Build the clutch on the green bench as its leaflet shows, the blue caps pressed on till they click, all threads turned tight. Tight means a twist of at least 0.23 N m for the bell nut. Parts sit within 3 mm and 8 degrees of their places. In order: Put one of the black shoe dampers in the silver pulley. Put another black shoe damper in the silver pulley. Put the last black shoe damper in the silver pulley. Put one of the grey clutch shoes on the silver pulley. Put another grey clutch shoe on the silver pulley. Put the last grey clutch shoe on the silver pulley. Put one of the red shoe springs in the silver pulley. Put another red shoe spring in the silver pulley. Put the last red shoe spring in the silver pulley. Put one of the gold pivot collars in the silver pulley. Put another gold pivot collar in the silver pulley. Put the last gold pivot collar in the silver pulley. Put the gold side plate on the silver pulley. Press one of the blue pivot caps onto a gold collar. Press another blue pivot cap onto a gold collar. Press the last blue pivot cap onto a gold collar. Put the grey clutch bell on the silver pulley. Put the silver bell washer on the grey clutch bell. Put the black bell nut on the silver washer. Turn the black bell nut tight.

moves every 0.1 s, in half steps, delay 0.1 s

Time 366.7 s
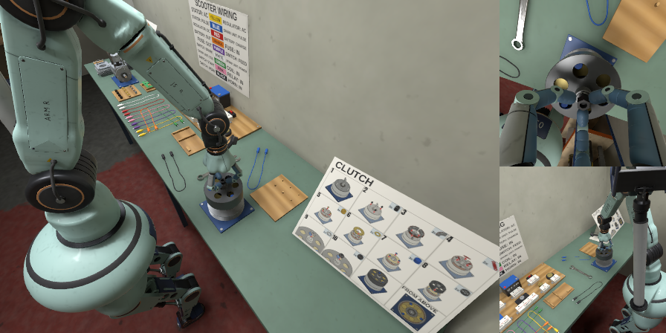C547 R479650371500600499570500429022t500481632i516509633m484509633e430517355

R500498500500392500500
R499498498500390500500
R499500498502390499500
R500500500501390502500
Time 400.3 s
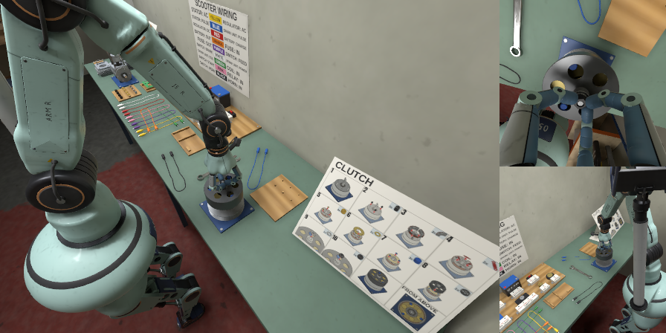C547 R480651370500600500547500412012t500483633i508508630m493511632e431518355

hold
Ri484492487
hold
R496500501500502500500
R496500501500508500500
R496500501500516500500
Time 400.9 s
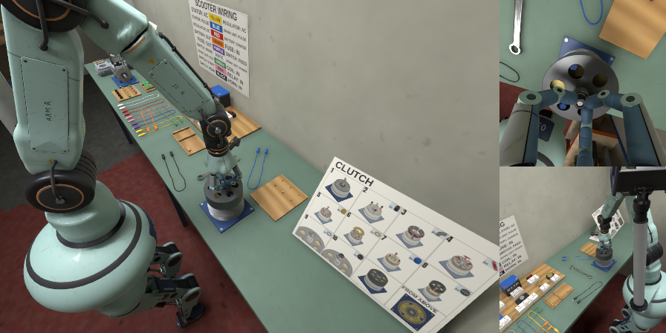C547 R480651370501600500547500412012t500483633i508508630m493511632e431518355

R496500501500518500500t501518486i485492488
R496500501500518500500
R496498501500514500500
R497498503500510500500
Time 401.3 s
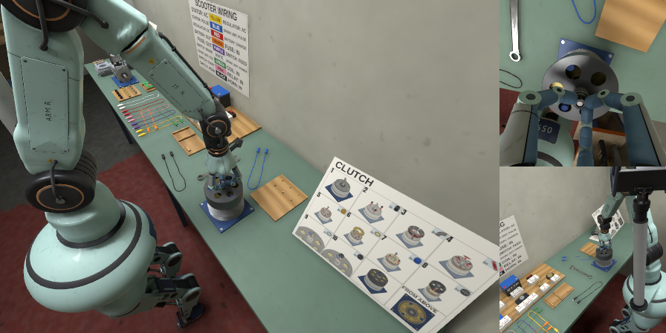C547 R480651370501600500536500407012t500483634i509507630m494511632e430518355

R497500503500508500500
R497500503500508500500t501519485i485492489m508473480
R497498503500508500500
R496498501500508500500
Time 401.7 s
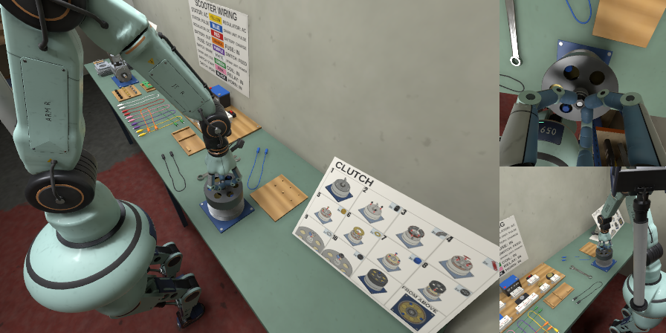C547 R480651370501600500531499405012t500483634i509507630m494511632e430518355

R496500501501506502500
R494500502501506502500
R494500502500506500500
R494500502500506500500t501520484i487492490m508474481
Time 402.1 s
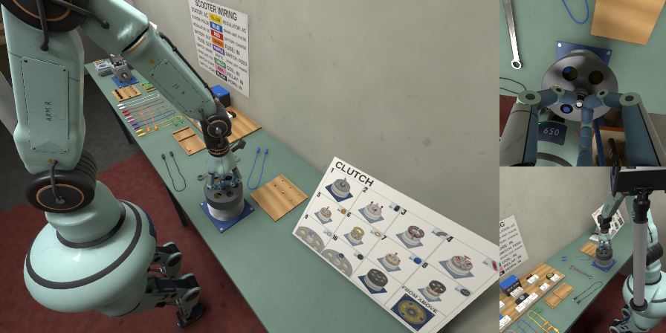C547 R480651370501600500527500404011t500482634i508506630m494511632e431518355

R494500502500506500500
R494500502500508500500
R494498502500512500500
R494500502500516500500
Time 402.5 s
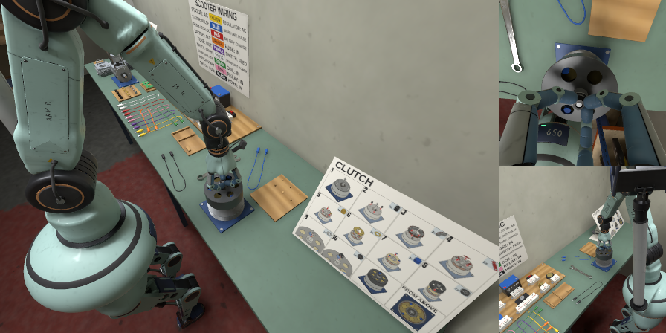C547 R480651370501600500521500402011t500482634i508506630m494511632e431518355

R492500502498518501500
R492500502498518501500t501520483i488493491m507474482
R492500502500516500500
R493500504500518500500t501520483m505474484
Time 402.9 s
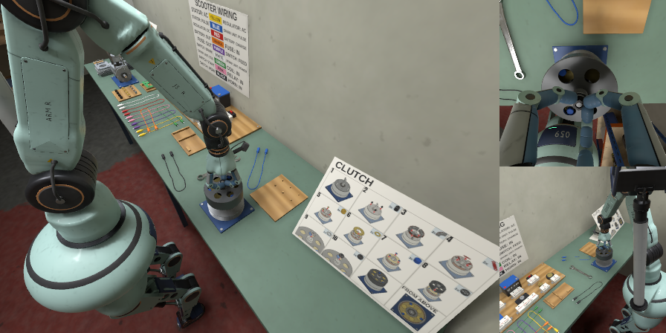C547 R480651370501600500508500400010t500482634i508505630m495511631e431518354

R495500504498518501500
R490502503498518501500t500517487i484492485m510486488
R488502503498518501500
R488500503500516500500
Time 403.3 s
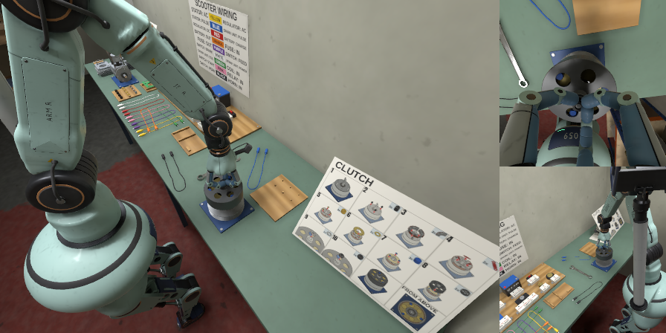C547 R481651370501600500494500400006t500485632i508502630m498509628e431518355

R488500503500516500500t500518488i481491484m512485487
R488502501498518501500
R490502501499518502500
R490502503501516502500
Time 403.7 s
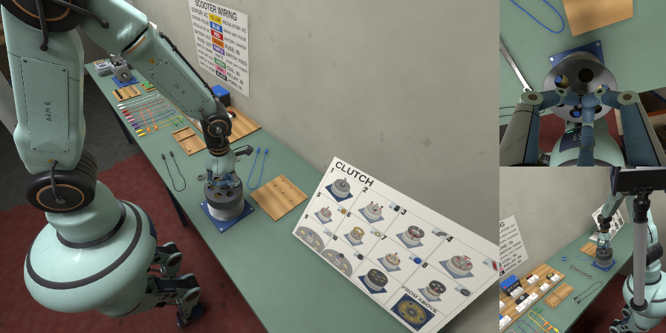C547 R481650370501600500481500402006t500486633i509502630m500510628e431518355

R490502503500516500500
R490502501500518500500t500517487i479493483
R490502501498518501500i480492483
R490502503498516501500
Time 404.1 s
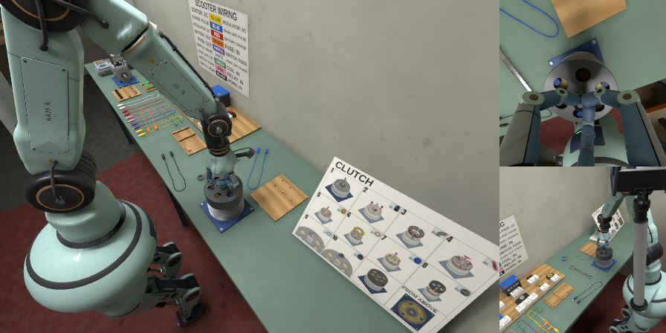C547 R481650370501600500468500405005t500487633i509501630m501509628e431518355

R488502503500516500500
R488504501500518500500t500518487i479493484m510484486
R489502499501518502500i480495486
R489502499501516502500t500499501i501508505m492493506
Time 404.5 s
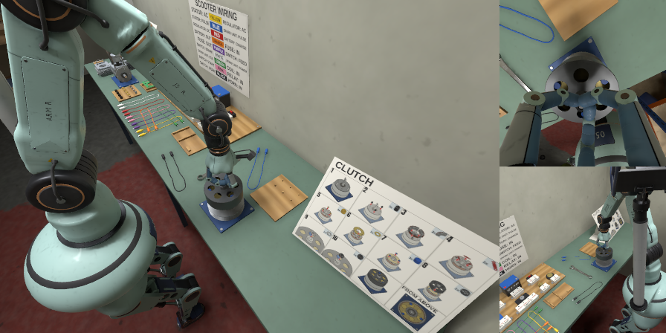C547 R481650370501600500455500411004t500489632i508497628m504509627e430518355

R489504499500516500500t500506496i493503498m498490499
R489504499498518501500t500500501i496505504m492494505
R490504501498518501500
R492506500500516500500t500501500i495505503
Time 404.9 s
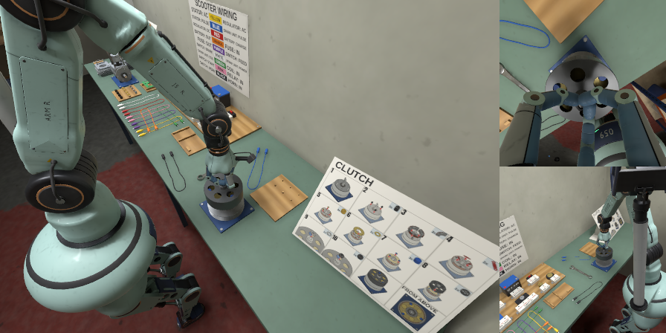C547 R481650370501600500444500417005t500487633i508497630m505508629e430517354

R490506503500516500500t500505497i495505499m496491500
R490506503501516502500
R490506503501510502500t500506496i494505498m497491500
R492506502
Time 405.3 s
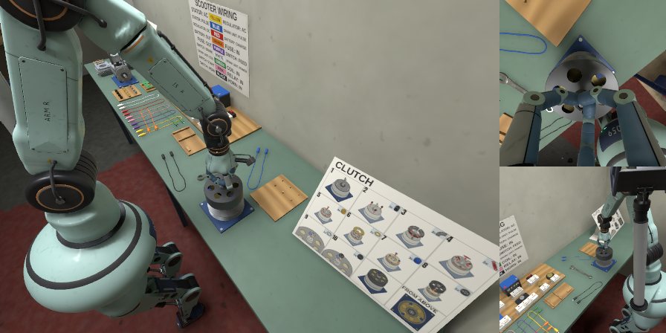C547 R480650370500600500434500425005t500487634i509496630m505508629e430517354

Ri493505499m497491500
Rt500507496i492504498m498491499
R498500501500500500500m498490499
Rt500508495i491503497m499490498
Rt500508495i490503496m500489497
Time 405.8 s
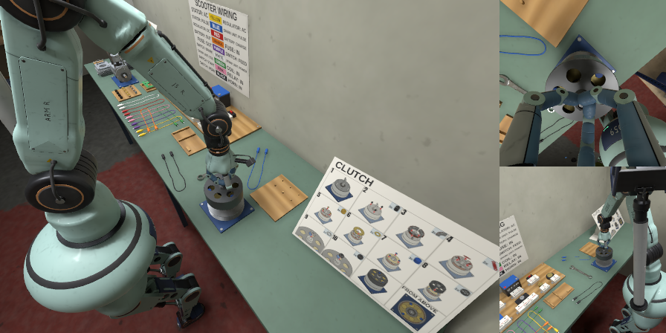C547 R481650370500600500433500425004t500488634i508497630m505508630e430517354

Rt500509494i490502495m501489496
R500500500500500500500i489502495m502488495
Rt500510493i488501494
Rt500510493m504488494
Ri488500493m504488493
R500500500500500500500t500511492i487499492m504488492
Ri487499491
Ri487498491m505487491
Rt500510492i487498490m505487490
Ri486497489m505487489
Rt500509492i489496490m504490490
Rt500502496i497501496m495496496
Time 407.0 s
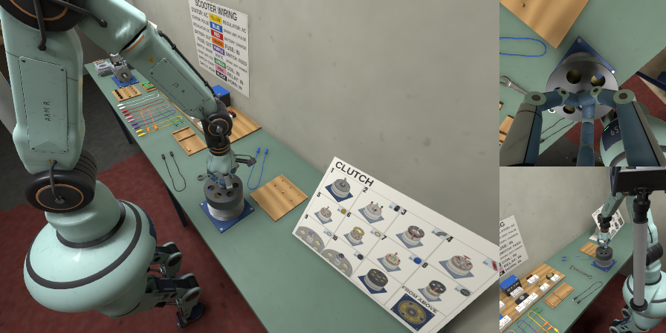C547 R481650370501600500433500426003t500489632i508496630m505507629e430517354

Rt500493500i508507501m482503502
Rt500489502i513510503m476506504
Rt500490502m480506504
Rt500495501i507508502m486504504
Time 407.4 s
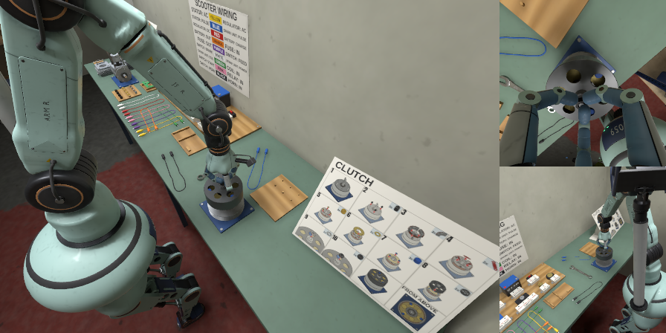C547 R481649370501600500433500426021t500480633i518504632m487510630e430517354

Ri501505501
Rm494501504
R496504501500478500500t500501500i498501500m496501504
R490510503500438500500
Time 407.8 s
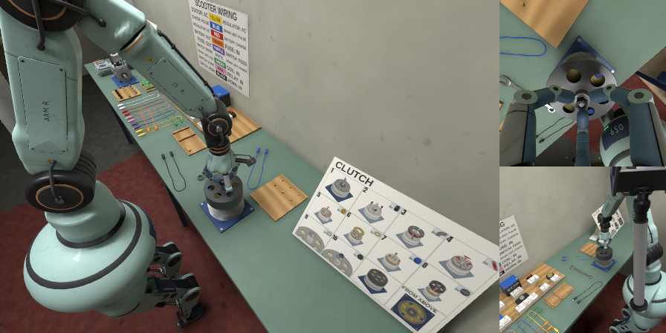C547 R481649370500600500438500422026t500479633i519509633m482509630e430517354

R488512503500408500500t500501500m497501505
R492510502500396500500
R498504501500396500500m502500500
R498502501500396500500i499500500
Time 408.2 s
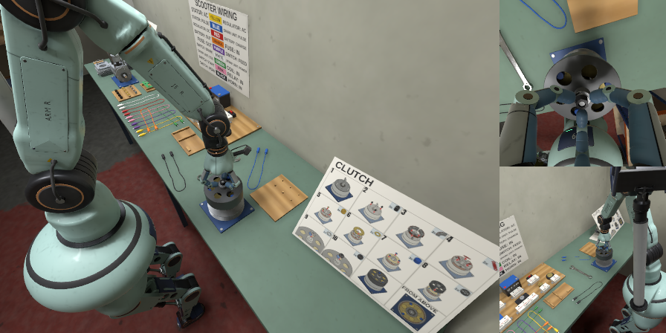C547 R479651370500600500507500400026t500480633i518509632m480510635e430518355

R498500501500398500500t500501500i499501500m504499498
R498500501500398500500
R498502501500398500500
R498502501500398500500
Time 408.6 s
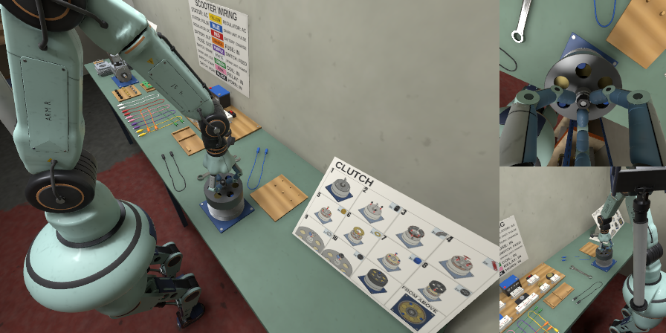C547 R479651371500600500575500434023t500481633i517510632m483510633e430518355

R498500501500396500500
R498500501500398500500
R498502501500398500500
R498502501500398500500
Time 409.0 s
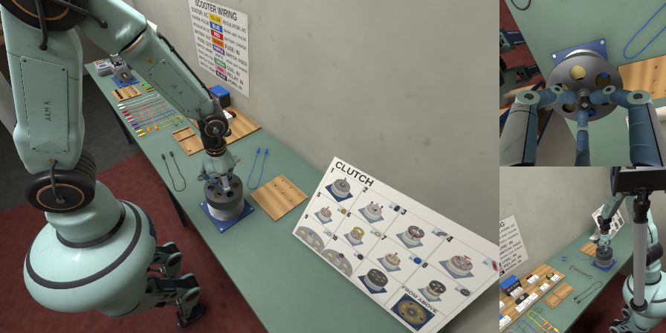C547 R478651371501600499600500507023t500481633i517510632m483510633e430518355

R498502501500398500500
R498500501500396500500
R500500500500416500500
R501500502500458500500
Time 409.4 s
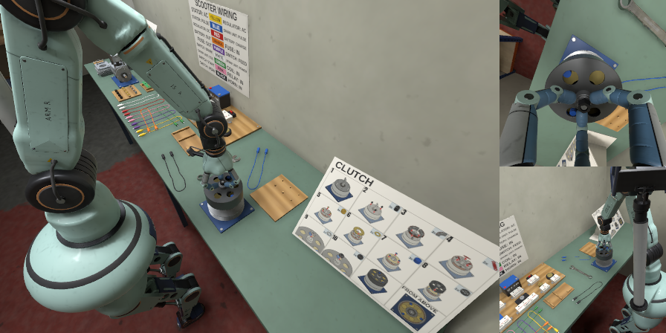C547 R478652371501600500570500571024t500481633i517510632m482509634e430517355

Rm502501499
hold
Rm502500498
Rt500505500i496498500m501499499
hold
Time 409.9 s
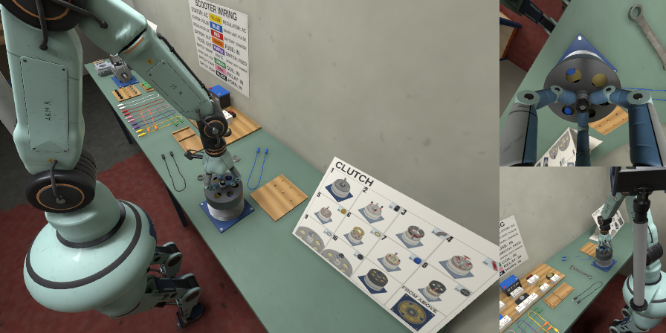C547 R478652371501600500566500575023t500482633i517510632m483511633e430518355

Ri496498500m500499500
Rt500504500i496497500
Rt500504500i496497500
Rt500499500i496497500
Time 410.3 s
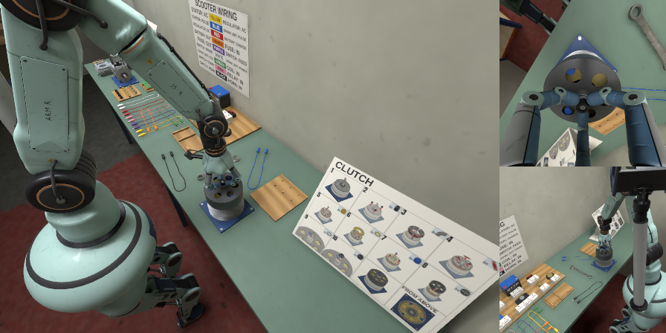C547 R478652371501600500566500575016t500486633i512507633m482511633e430518355

Rt500502498i497498498m503498498
R500502500t500508494i489494491m512493492
Rt500513491i484491486m517490487
hold
R500500500500506500500m516490488
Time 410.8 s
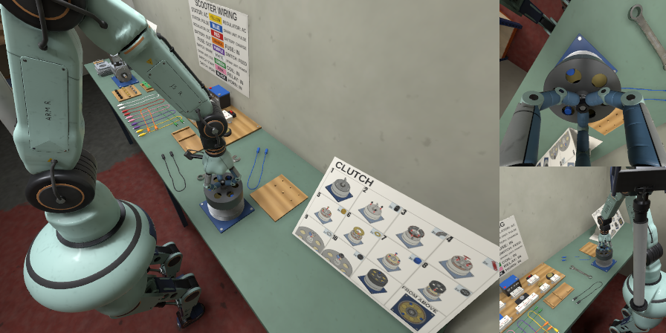C547 R478652371501600500566500575015t500486633i512507633m483511633e430518355

R500500500500518500500i484491486m517489488
R500500500500528500500t500513491i483491485m517489487
R500500500500530500500
R500500500500530500500t500514490i481491483m517487486
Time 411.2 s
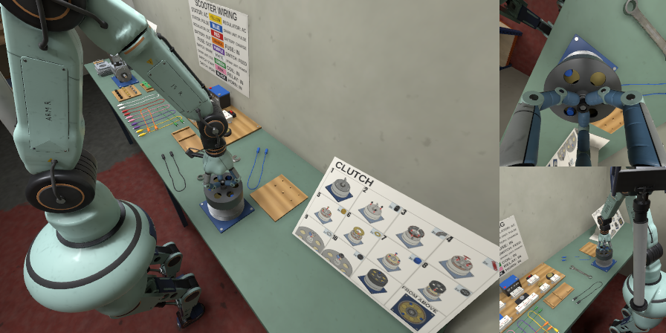C547 R478652371500600500577500564015t500486633i512505633m484512633e430518355

R499500498500532500500t500516488i478490481m518485484
R499500498500532500500t500517487i477490479m519483482
R499500498500530500500i476491479
R499500498500532500500
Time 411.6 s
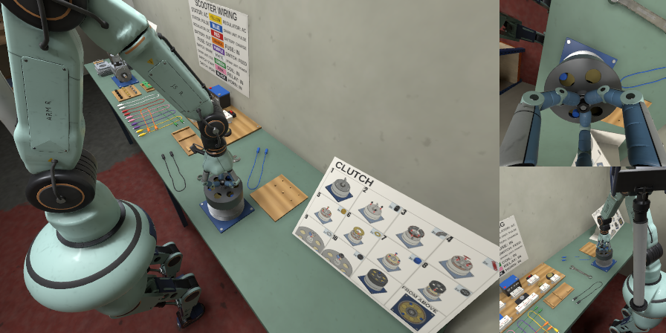C547 R478652371500600500590500544015t500487633i513504633m486513632e430518355

R499500498499532498500i475493479m517481483
R499500496499530498500
R497500497500532500500i475495479m516479482
R497500497500532500500
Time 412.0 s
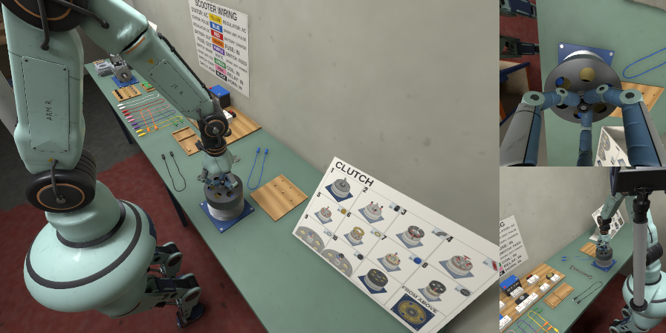C547 R478652371500600500597500522015t500488633i514502633m487515632e430518355

R499500496500532500500i474496478m514476482
R499500496500528500500
R499500496500520500500i473499479m513474482
R499500496500512500500
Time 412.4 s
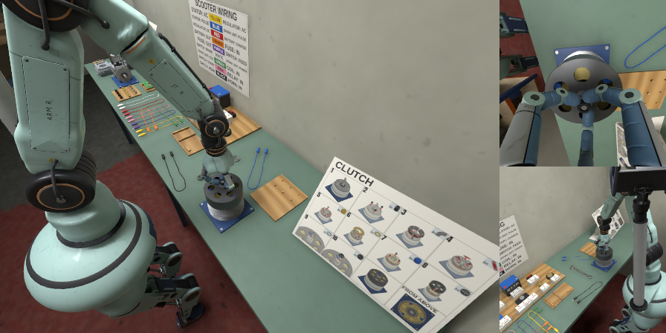C547 R478652371500600500600500501015t500488633i514500632m488517632e431518355

R499500496499510498500i473501479m512472482
R498500494499512498500
R498500494502512499500t501516487i473502480m511470482
R498500494502512499500
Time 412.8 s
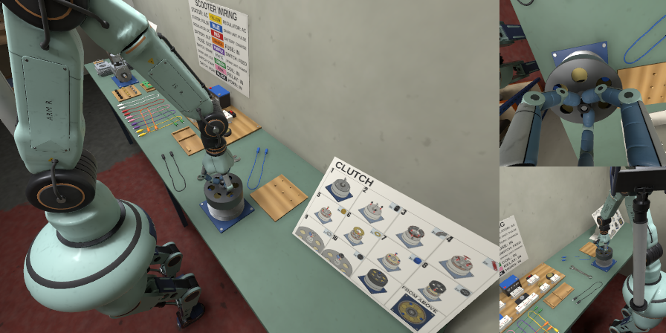C547 R478652372501600499600499493015t500488633i513500632m489517632e430518355

R498500494500512500500t501516487i473504480m510469481
R498500494500512500500
R498500494501512502500
R498498494501512502500t501516487i472506480m510468481
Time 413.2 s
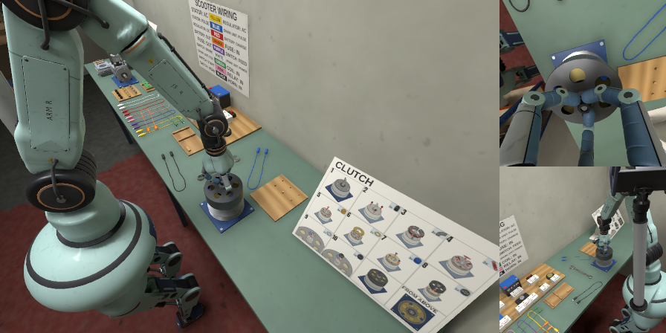C547 R478652372501600500599499485015t500488633i513499632m489518632e430518355

R498498494500512500500
R498498494500512500500
R498498492500512500500
R498498492500512500500
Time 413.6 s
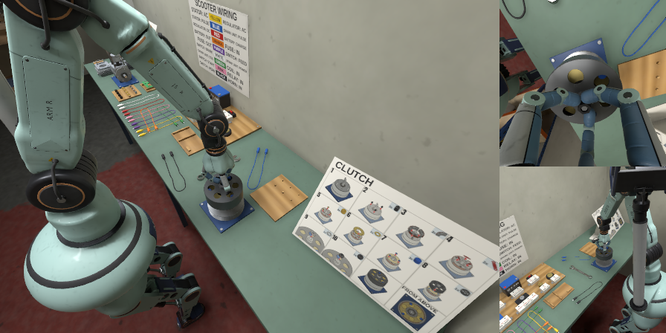C547 R478652372500600499597500477015t500488633i512499632m489519632e430518355

R498498492500510500500t501516487
R498498492502510499500t501515487
R498498492502512499500t501515487m509467481
R498498492500516500500t501515487
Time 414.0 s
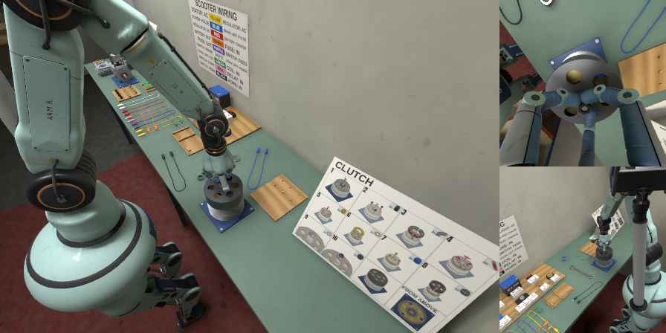C547 R478652372501600500595499470014t500488632i512499632m490519631e430518355

R498498492501524502500t501515487
R498498492501530502500t501515487
R497498490500530500500t502515488
R497498490500530500500t502515488
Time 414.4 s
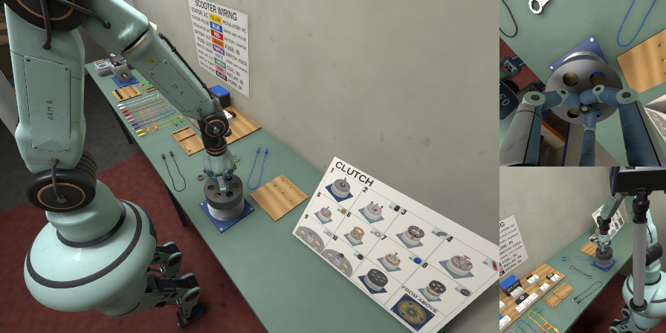C547 R478652372501600499588499453013t500489632i511497631m492520631e431518355

R495498491500532500500t502515488
R495496491500532500500t502514488
R495496491502532499500t502514488
R495496491502532501500t500517488i478497482m513475483
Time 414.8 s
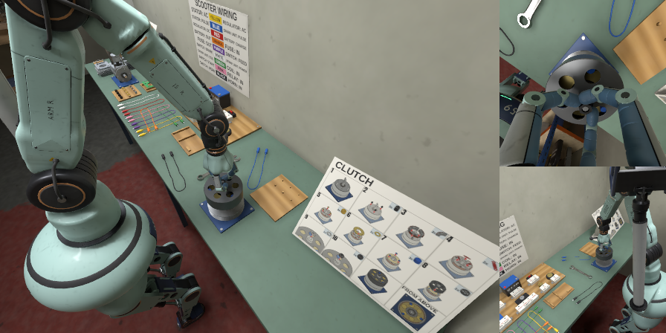C547 R478652372501600499575499434013t500489631i510497630m495521630e431518355

R495496491501532502500
R495496491500530500500
R495496491499530498500m508476486
R498496492500532500500
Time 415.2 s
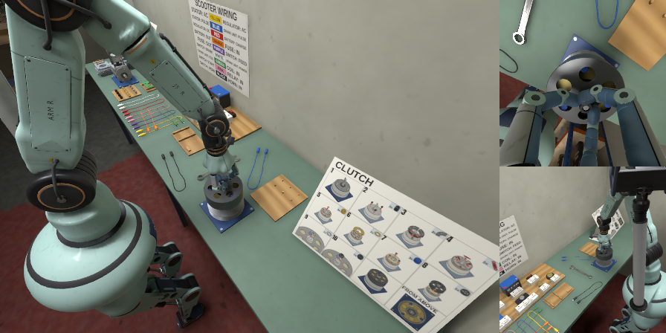C547 R478652372500600500557500418012t500489632i510495630m500519629e431518355

R498498492500532500500
R498496492499530498500t500519487i477498482m507476485
R496496493499530498500m506477486
R496496493499530498500
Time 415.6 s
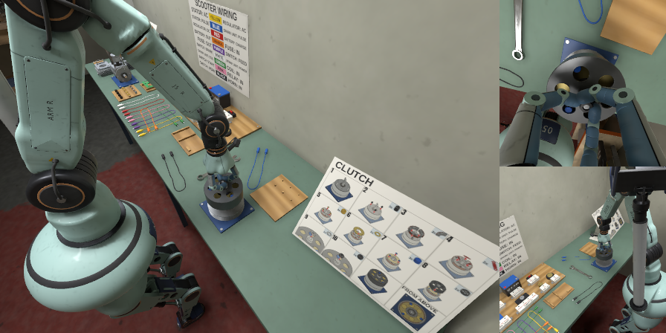C547 R478652372500600500536500407012t500489632i510493631m503518628e431518355

R498498492500532500500
R498498492500532500500m503478488
R498498492498532499500m502478489
R496498493498530499500m498481495
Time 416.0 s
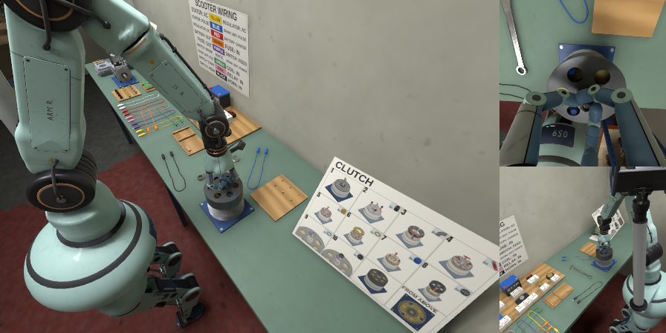C547 R478652372500600501513501401010t500490633i509492631m510514622e431518355

R498498492499530498500m496482496
R497498490499532498500
R497500490498532501500m495483497
R497500490498528501500
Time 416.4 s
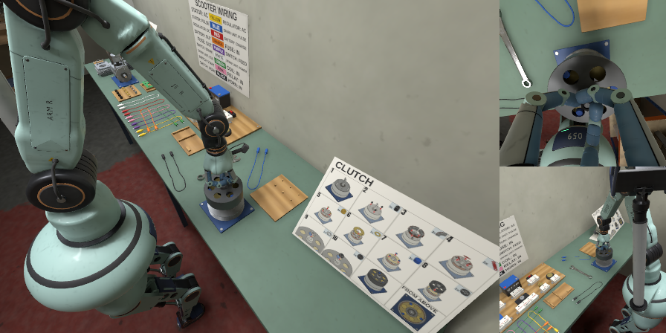C547 R478652372500600500490500401010t500490632i509492632m512513621e431518355

R495500489499520498500
R493500490499514498500
R493500490500512500500
R493500490500510500500
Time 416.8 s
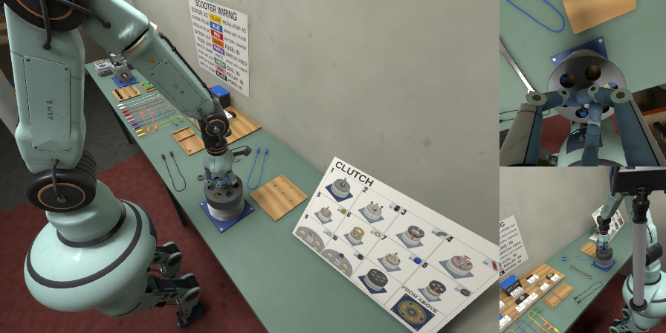C547 R479652372501600500476500403010t500490632i509492632m512512621e431518355

R493500490500510500500
R491500490498514501500
R491500490498522501500
R491500490500528500500
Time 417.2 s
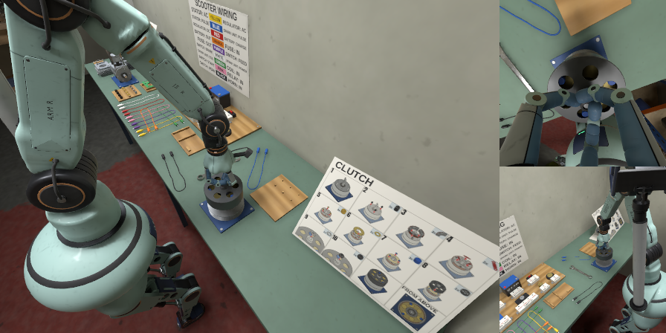C547 R479652372501600500466500406010t500490633i509492632m512511620e431518355

R489500491500532500500m494486499
R489500491498532501500
R489500491499532502500
R487500491499532502500
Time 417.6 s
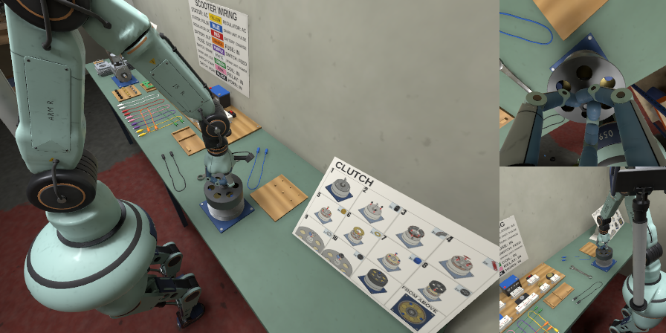C547 R480652372501600500445501416008t500491632i509492631m512509620e431518355

R485500492498530501500t500520486i475499479m497486499
R485500490498530501500
R484500488500532500500m498494503
R484502488500526500500
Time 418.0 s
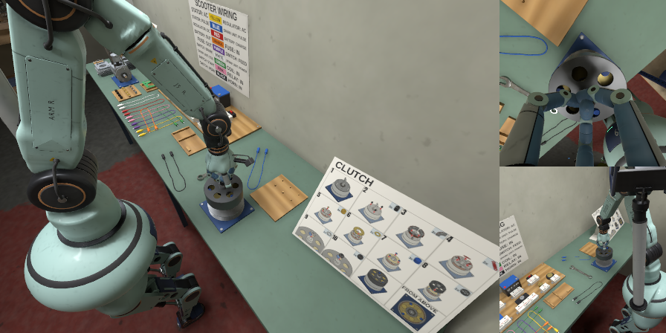C547 R480652373501600500427501431003t500493633i508493632m509497617e431518355

hold
R483502486499504502500m498500503
hold
hold
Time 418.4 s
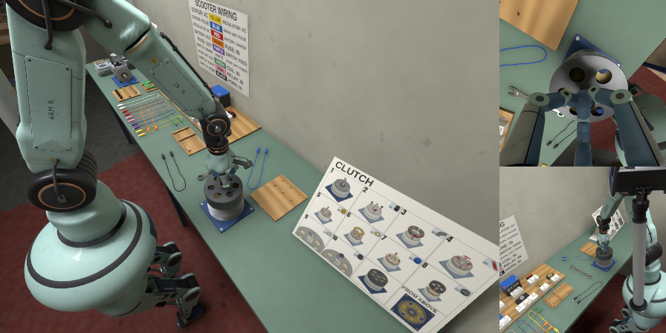C547 R480652373501600500421501438002t500493633i508493632m509496617e431518355

R497498497500500500500
hold
Rt500519485i474495477m501498502
hold
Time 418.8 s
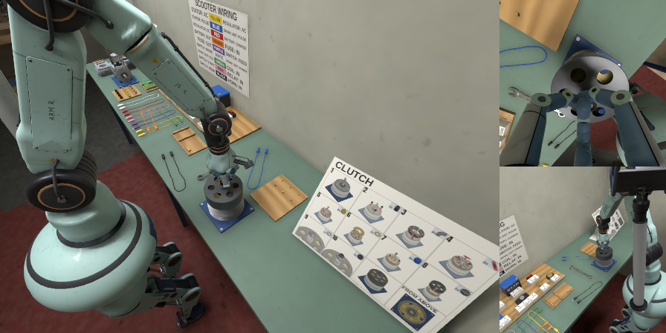C547 R480652373501600500421501438000t500495633i507495633m509496618e431518356

R498500499
Rt500519484i473493476m501499502
hold
R494500495m501499502
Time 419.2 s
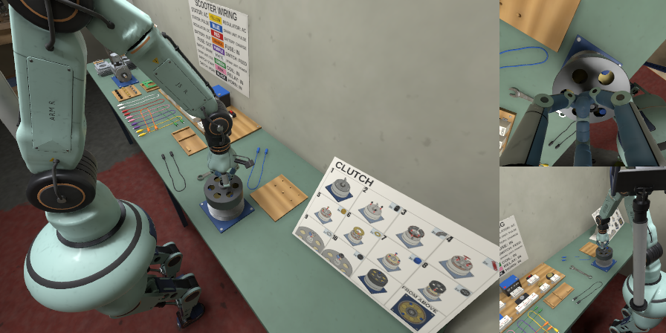C547 R481651374501600500421501438000t500498634i506497633m511494617e432518356

Rt500516484i475493476
Rt500508489i483497483m494503506
Rt500493496i500507494m482510512
Rt500481499i512514499m477513513
Ri514516501m473516516
Rt500484502i511515502
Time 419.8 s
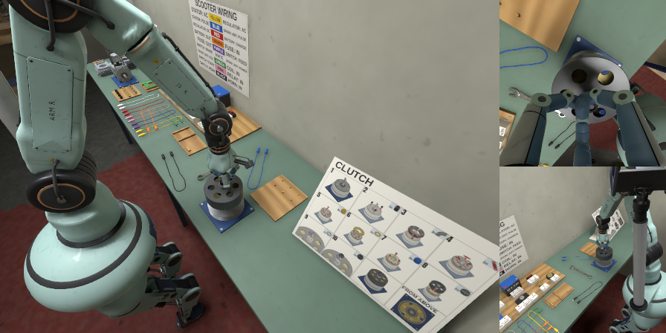C547 R481652373501600500421501438003t500487632i513501632m502499621e431518356

Rt500494500i506509501m482511511
Rt500499500i501504500m483510511
R498508499500492500500i499500500m484510511
R490508493499452502500i497499500m484510511
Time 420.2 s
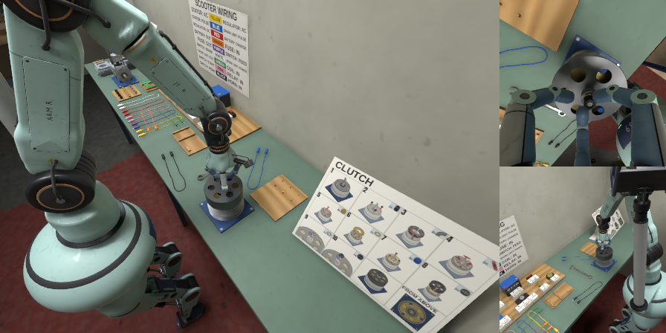C547 R481651373501600500422501438023t500478632i521513633m489506626e431518355

R482510487498412501500t500501500i497498500m484510512
R484510488500394500500t500501500i498498500m484512512
R493508492500390500500m490509508
R501500498500390500500t500501500m505498498
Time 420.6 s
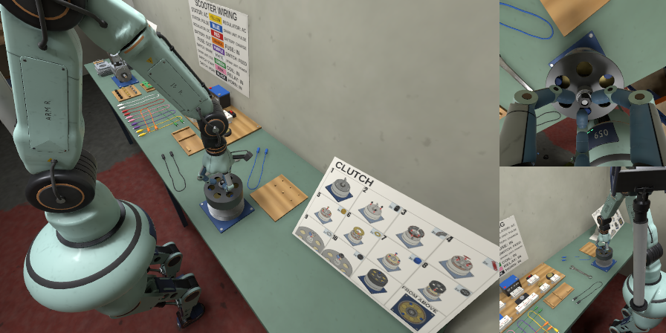C547 R478652371500600500476500403032t500479632i518511633m474515637e430518355

R502498499500390500500m509494495
R500500500500388500500t500501500i499499500m509494495
R500500500500392500500
R500500500500390500500
